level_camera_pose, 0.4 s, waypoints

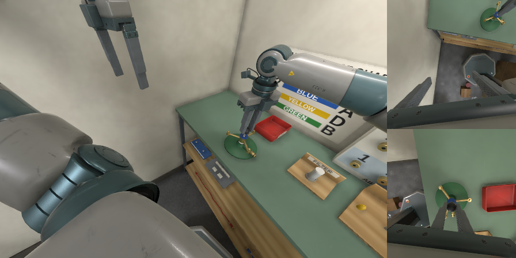R 220 375 379, 0 100 0, 95 0 31, 27. L -191 162 385, 0 100 0, 77 0 -64, 128. Base. Camera 488, 0 70 71, 100 0 0
R555594345500600500595500531027 L452540346500600500577500436128 B500500500

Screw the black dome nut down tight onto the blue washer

R555597345500600499595500531000
